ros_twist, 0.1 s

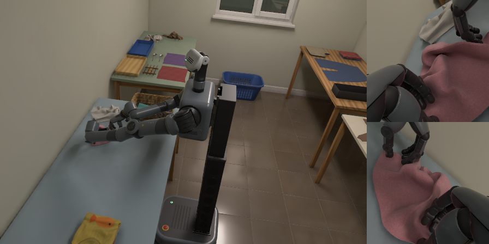R 592 -184 819, 0 -1 -100, 100 8 0, 20, tips 17 28 124, 25 66 125, 6 63 125, -14 64 121. L 695 -37 822, 2 -3 -100, -58 81 -4, 20, tips 17 -29 123, 25 -65 124, 6 -65 124, -14 -63 121. Base. Camera -18 1423 2098, 7 -82 -57, -98 -15 9

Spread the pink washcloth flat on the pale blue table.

right_twist: {linear: {x: -0.004, y: -0.002, z: 0.003}, angular: {x: 0.00, y: 0.00, z: 0.00}}
right_gripper: {position: 0.011}
right_thumb: {thumb_x: -0.001, thumb_y: 0.018, thumb_z: 0.001}
right_index: {index_x: -0.011, index_y: -0.021, index_z: 0.003}
right_middle: {middle_x: 0.000, middle_y: -0.016, middle_z: 0.001}
right_ring: {ring_x: 0.002, ring_y: -0.018, ring_z: 0.000}
left_twist: {linear: {x: -0.009, y: 0.011, z: -0.002}, angular: {x: 0.00, y: 0.00, z: 0.00}}
left_gripper: {position: 0.013}
left_thumb: {thumb_x: 0.000, thumb_y: -0.020, thumb_z: 0.000}
left_index: {index_x: -0.002, index_y: 0.020, index_z: 0.000}
left_middle: {middle_x: 0.000, middle_y: 0.021, middle_z: -0.001}
left_ring: {ring_x: 0.001, ring_y: 0.017, ring_z: 0.000}
cmd_vel: {linear: {x: 0.000, y: 0.000}, angular: {z: 0.00}}
